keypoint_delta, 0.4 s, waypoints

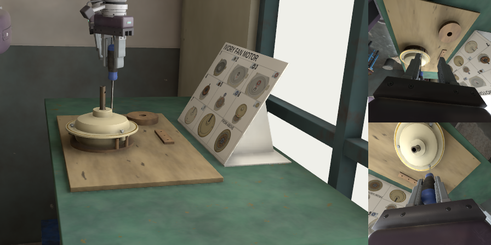R -176 207 1283, 0 100 1, -87 0 49, 27. L -209 209 1443, 20 89 -40, 95 -9 29, 42. Base. Camera 1238, 2 27 96, 100 -6 0

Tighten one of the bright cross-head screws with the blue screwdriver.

R497500502477500531522500470 L500500500
